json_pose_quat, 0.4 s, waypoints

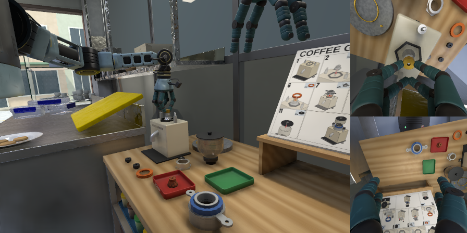R 565 -78 389, 0 0 -100, 0 100 0, 112, tips 19 -66 131, 19 66 131, -19 66 131, -19 -66 131. L 520 449 202, -5 7 -100, -86 -50 1, 17, tips 18 17 130, 19 -17 131, -19 -5 127, -19 6 127. Base. Camera 256 -387 324, 35 92 -18, 93 -36 -6
{"right": {"position": [0.565, -0.078, 0.389], "rotation": [0.001, 0.000, -1.000, 0.001], "gripper": 0.112, "thumb": [0.019, -0.066, 0.131], "index": [0.019, 0.066, 0.131], "middle": [-0.019, 0.066, 0.131], "ring": [-0.019, -0.066, 0.131]}, "left": {"position": [0.520, 0.449, 0.202], "rotation": [0.019, -0.866, 0.498, 0.040], "gripper": 0.017, "thumb": [0.018, 0.017, 0.130], "index": [0.019, -0.017, 0.131], "middle": [-0.019, -0.005, 0.127], "ring": [-0.019, 0.006, 0.127]}, "base": [0.000, 0.000, 0.000]}

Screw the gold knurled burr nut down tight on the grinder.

{"left": {"position": [0.514, 0.442, 0.202], "rotation": [0.011, -0.965, 0.258, 0.040], "gripper": 0.018, "thumb": [0.018, 0.019, 0.131], "index": [0.019, -0.019, 0.131], "middle": [-0.019, -0.007, 0.127], "ring": [-0.019, 0.008, 0.127]}}
